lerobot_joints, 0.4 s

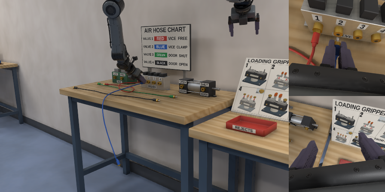R joints -48 20 -25 144 25 -49 165, 274 -158 1206, 65 16 -75, 31 -95 6, 94. L joints 7 43 -61 37 19 22 -110, 398 539 908, 75 -9 -66, -12 -99 0, 14. Torso joints 772. Base. Camera -1043 -644 1230, 76 62 -22, 62 -78 -4
{"right_j1.pos": -47.8, "right_j2.pos": 20.1, "right_j3.pos": -25.2, "right_j4.pos": 143.7, "right_j5.pos": 24.6, "right_j6.pos": -48.8, "right_j7.pos": 164.7, "right_grip.pos": 100, "left_j1.pos": 7.3, "left_j2.pos": 43.5, "left_j3.pos": -61.5, "left_j4.pos": 36.8, "left_j5.pos": 19.1, "left_j6.pos": 21.9, "left_j7.pos": -110.2, "left_grip.pos": 15, "t1.pos": 772.3, "forward.pos": 0.0, "left.pos": 0.0, "turn_left.pos": 0.0}

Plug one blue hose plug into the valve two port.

{"right_j1.pos": -47.8, "right_j2.pos": 20.1, "right_j3.pos": -25.2, "right_j4.pos": 143.7, "right_j5.pos": 24.6, "right_j6.pos": -48.8, "right_j7.pos": 164.7, "right_grip.pos": 100, "left_j1.pos": 7.3, "left_j2.pos": 43.4, "left_j3.pos": -61.5, "left_j4.pos": 36.8, "left_j5.pos": 19.2, "left_j6.pos": 21.9, "left_j7.pos": -110.2, "left_grip.pos": 0, "t1.pos": 772.3, "forward.pos": 0.2, "left.pos": 0.0, "turn_left.pos": 0.0}
